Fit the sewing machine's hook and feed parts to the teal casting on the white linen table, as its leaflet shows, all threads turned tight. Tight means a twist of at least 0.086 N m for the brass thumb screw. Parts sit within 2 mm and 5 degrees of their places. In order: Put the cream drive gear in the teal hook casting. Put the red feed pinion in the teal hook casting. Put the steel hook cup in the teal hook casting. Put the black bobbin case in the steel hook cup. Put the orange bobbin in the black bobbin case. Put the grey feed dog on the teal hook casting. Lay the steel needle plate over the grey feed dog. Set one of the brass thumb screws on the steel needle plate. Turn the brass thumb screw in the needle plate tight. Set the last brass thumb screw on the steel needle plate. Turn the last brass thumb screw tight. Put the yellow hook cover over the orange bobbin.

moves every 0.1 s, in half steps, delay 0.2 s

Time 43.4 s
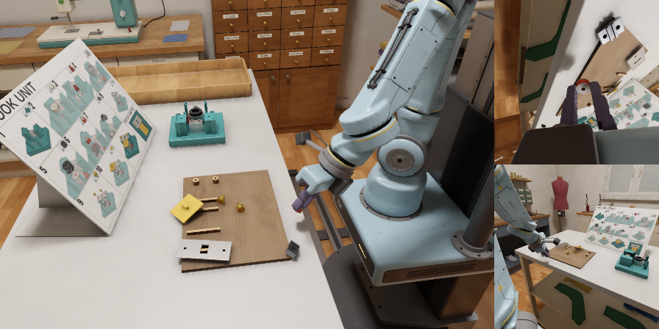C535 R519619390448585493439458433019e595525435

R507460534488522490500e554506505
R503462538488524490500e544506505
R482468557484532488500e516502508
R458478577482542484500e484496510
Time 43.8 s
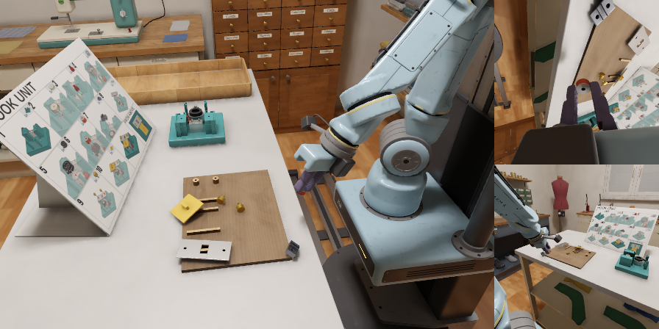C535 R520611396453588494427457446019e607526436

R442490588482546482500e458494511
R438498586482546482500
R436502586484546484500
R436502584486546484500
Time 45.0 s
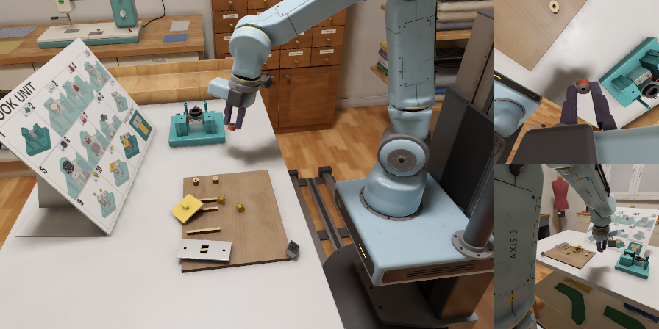C535 R482607451482598497416486553019e566528455

R434500586496550486500
R436502582498548486500
R440508578500546486500
R450512567500542490500
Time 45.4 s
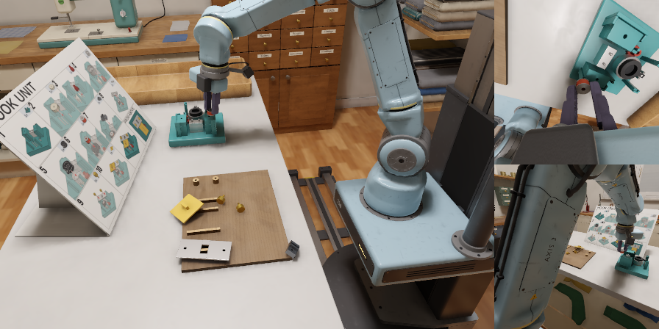C535 R468607470492600498441497581019e548535464

R467518543500528494500
R486520518500514496500
R494514506
R498506502500502500500
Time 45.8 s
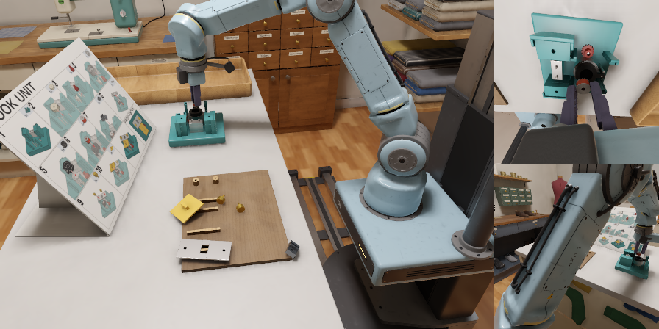C535 R459611482499600499464501593019e537542468

hold
hold
hold
R500502500502500498500
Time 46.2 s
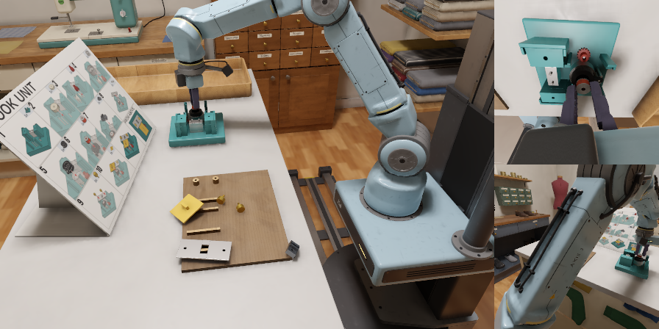C535 R458612483499600499466501594019e537542468

R500506500502500496500
R498512498
R498514500
R500514500
R502514500
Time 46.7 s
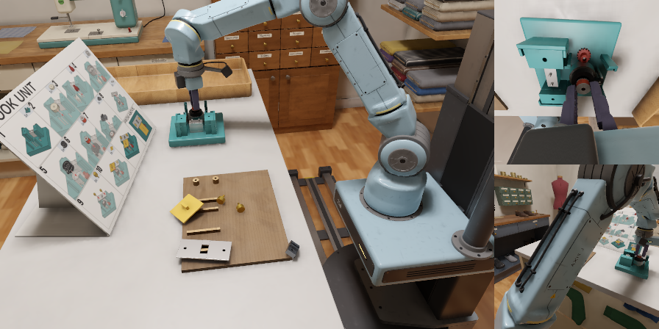C535 R458614483501600500466501594019e536543468

hold
hold
hold
R498500500500500500510
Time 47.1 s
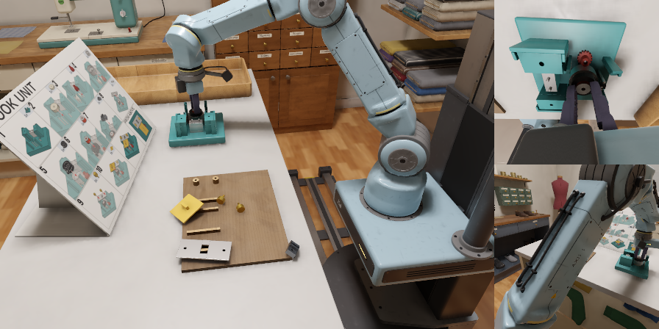C535 R458616483501600500466500594019e536543468

R498500500500500500505
hold
hold
R500500498
R502498498
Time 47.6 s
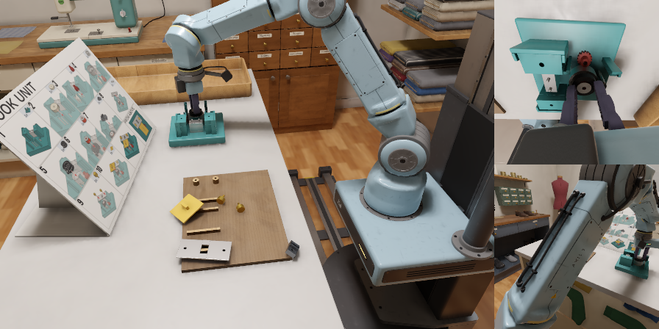C535 R458616483501600500466500594024e535543468

R502492496
R504480494500498500500
R513476474500494504500
R533480445498488508500
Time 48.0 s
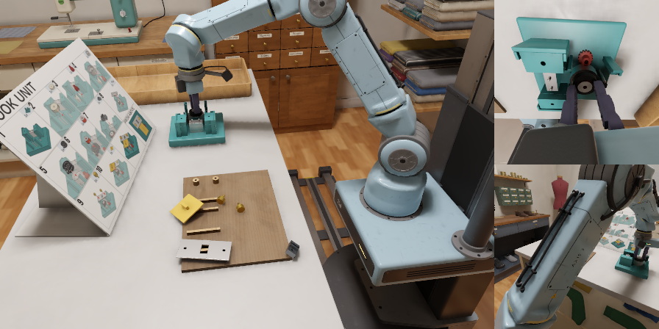C535 R458615482501600500465500594024e536542468

R548486421498484510500
R554494411500482512500
R555498404500480512500
R558500406500482510500
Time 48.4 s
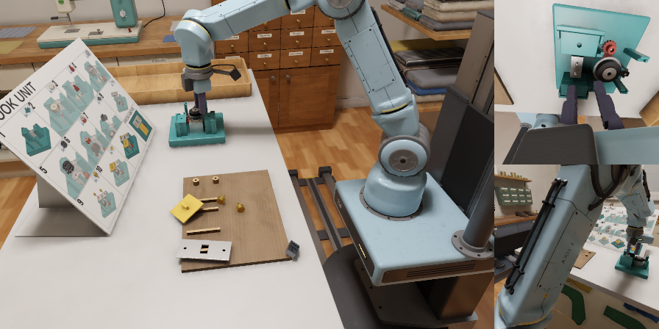C535 R466611469495600499456498590024e549534461

R557500404500482512500
R555498404500480512500
R556498406502480512500
R556500406502482512500
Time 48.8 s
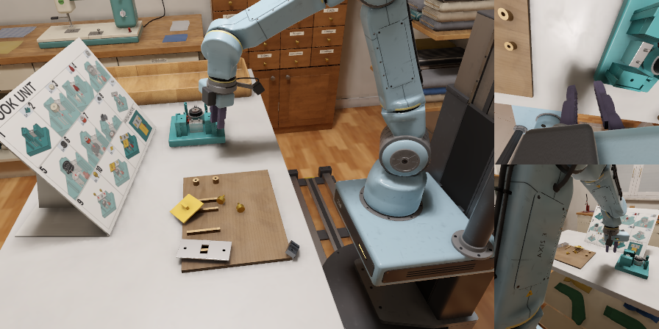C535 R479611447486599498444493583024e563528452

R555500404502482512500
R555500404502482512500
R556498406502482512500
R556498406502482512500
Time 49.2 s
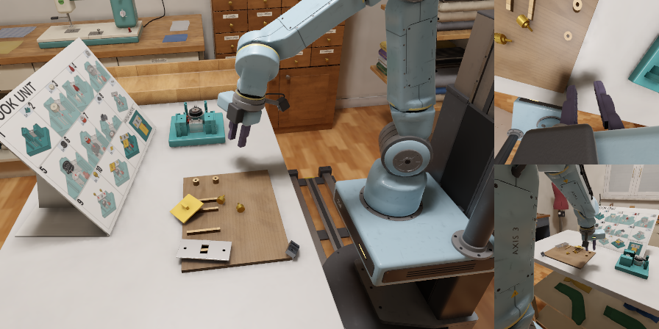C535 R491611426477597498434486574024e576525446

R556500406504482512500
R555500404504482512500
R553498405504482512500
R556500406506482512500
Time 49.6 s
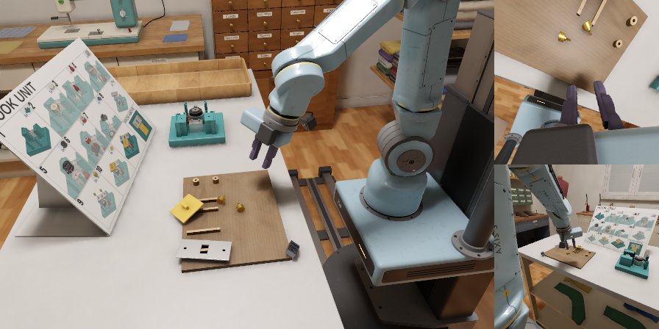C535 R503610405468595497426477563024e584525442

R554502407506482512500
R553504403506482512500
R542516409506482512500
R524536421506484512500
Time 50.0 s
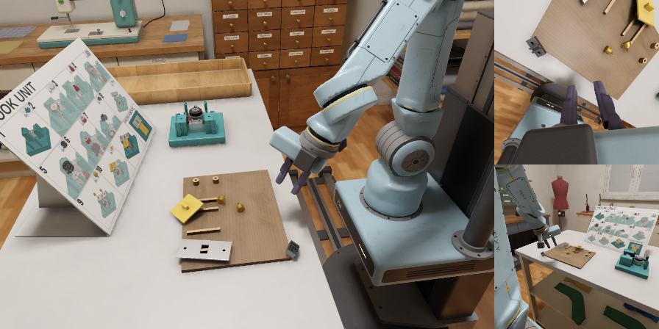C535 R516610384460591496421467551024e583525440

R506546442504488510500e423514470
R493538472502492506500
R488524494
hold
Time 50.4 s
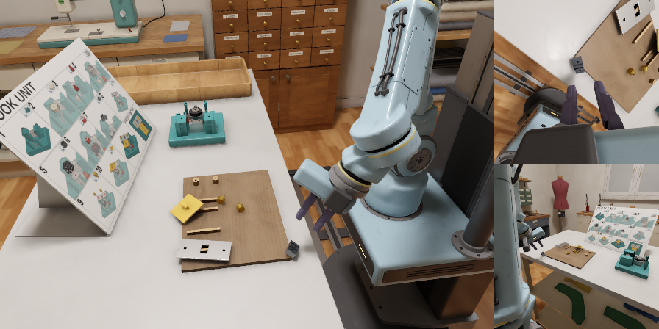C535 R520618369453588495419459541024e569527434

hold
hold
hold
R496510500
